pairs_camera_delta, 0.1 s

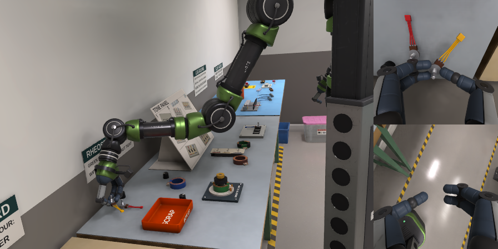R 748 -123 1857, 20 69 70, 93 -35 8, 27, tips 0 -23 130, 12 21 131, -12 21 131. L -247 259 1112, 4 96 28, -32 28 -91, 14, tips 0 15 129, 12 -16 131, -12 -15 131. Base. Camera 572, -9 -96 -28

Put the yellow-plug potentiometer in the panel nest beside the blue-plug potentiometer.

R: position x=+1 y=+0 z=+0 rotation rx=+0.0 ry=+0.0 rz=+0.1 grip=+1 thumb thumb_x=+0 thumb_y=+0 thumb_z=+0 index index_x=+0 index_y=+0 index_z=+0 middle middle_x=+0 middle_y=+0 middle_z=+0 | L: position x=+43 y=-48 z=+38 rotation rx=+0.9 ry=+6.4 rz=+8.3 grip=-14 thumb thumb_x=+0 thumb_y=-5 thumb_z=-2 index index_x=+0 index_y=+6 index_z=-3 middle middle_x=+0 middle_y=+5 middle_z=-3 | base forward=+0 left=+0 turn_left=+0.0
